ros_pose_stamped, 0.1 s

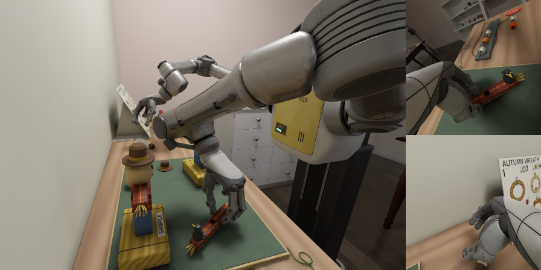R 657 -306 938, 39 33 -86, 64 -76 0, 50, tips 13 18 134, 26 84 136, 7 83 136, -11 43 71. L 500 213 839, 7 5 -100, 58 -82 0, 18, tips 16 -34 134, 26 -69 135, 6 -69 135, -11 -44 67. Base. Camera 665 553 1156, -31 -90 -31, -95 31 3
right_pose: {position: {x: 0.6567, y: -0.3057, z: 0.9379}, orientation: {x: -0.905, y: -0.331, z: -0.251, w: 0.092}}
right_gripper: {position: 0.0495}
right_thumb: {thumb_x: 0.0132, thumb_y: 0.0178, thumb_z: 0.1344}
right_index: {index_x: 0.0255, index_y: 0.0837, index_z: 0.1356}
right_middle: {middle_x: 0.0070, middle_y: 0.0835, middle_z: 0.1356}
right_ring: {ring_x: -0.0110, ring_y: 0.0435, ring_z: 0.0714}
left_pose: {position: {x: 0.4997, y: 0.2131, z: 0.8392}, orientation: {x: -0.952, y: -0.304, z: -0.039, w: 0.013}}
left_gripper: {position: 0.0185}
left_thumb: {thumb_x: 0.0159, thumb_y: -0.0340, thumb_z: 0.1338}
left_index: {index_x: 0.0258, index_y: -0.0686, index_z: 0.1354}
left_middle: {middle_x: 0.0063, middle_y: -0.0688, middle_z: 0.1347}
left_ring: {ring_x: -0.0109, ring_y: -0.0437, ring_z: 0.0668}
base: {forward: 0.0000, left: 0.0000, turn_left: 0.000}

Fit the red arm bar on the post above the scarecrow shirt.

right_pose: {position: {x: 0.6566, y: -0.3058, z: 0.9380}, orientation: {x: -0.905, y: -0.331, z: -0.251, w: 0.092}}
right_gripper: {position: 0.0500}
right_thumb: {thumb_x: 0.0130, thumb_y: 0.0180, thumb_z: 0.1344}
right_index: {index_x: 0.0255, index_y: 0.0838, index_z: 0.1356}
right_middle: {middle_x: 0.0070, middle_y: 0.0834, middle_z: 0.1356}
right_ring: {ring_x: -0.0105, ring_y: 0.0435, ring_z: 0.0715}
left_pose: {position: {x: 0.4954, y: 0.2055, z: 0.8607}, orientation: {x: -0.967, y: -0.249, z: -0.042, w: 0.012}}
left_gripper: {position: 0.0039}
left_thumb: {thumb_x: 0.0174, thumb_y: -0.0494, thumb_z: 0.1294}
left_index: {index_x: 0.0247, index_y: -0.0603, index_z: 0.1331}
left_middle: {middle_x: 0.0060, middle_y: -0.0614, middle_z: 0.1319}
left_ring: {ring_x: -0.0109, ring_y: -0.0442, ring_z: 0.0638}
base: {forward: 0.0002, left: 0.0001, turn_left: 0.000}
